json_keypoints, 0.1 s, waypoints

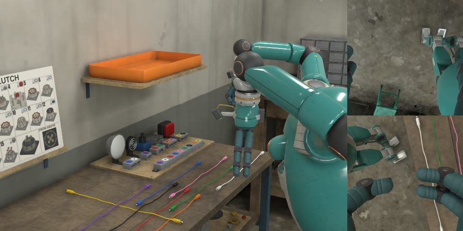R 319 -318 286, -7 39 -92, 86 -45 -26, 27, tips 0 -23 129, 12 21 130, -12 21 130. L 233 371 325, 0 0 -100, 0 -100 0, 126, tips 0 75 145, 12 -74 147, -12 -74 147. Base. Camera 121 1524 752, 24 -93 -26, -97 -25 0
{"right": {"points": [327.8, -365.0, 396.2, 299.4, -307.8, 292.0, 339.4, -328.6, 280.1], "thumb": [0.0, -22.6, 129.3], "index": [11.5, 21.0, 130.4], "middle": [-11.5, 21.0, 130.4]}, "left": {"points": [232.5, 370.6, 445.1, 232.6, 297.5, 325.1, 232.7, 443.6, 325.1], "thumb": [0.0, 75.1, 145.4], "index": [11.5, -74.0, 146.6], "middle": [-11.5, -74.0, 146.6]}, "base": [0.0, 0.0, 0.000]}

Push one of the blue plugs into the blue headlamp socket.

{"right": {"points": [336.0, -374.6, 388.1, 305.4, -338.9, 275.3, 345.0, -361.5, 266.9], "thumb": [0.0, -22.8, 129.3], "index": [11.5, 20.5, 130.7], "middle": [-11.5, 20.5, 130.7]}, "left": {"points": [233.1, 369.9, 445.0, 233.1, 296.8, 325.0, 233.0, 442.9, 325.0]}, "base": [0.3, -0.3, 0.000]}
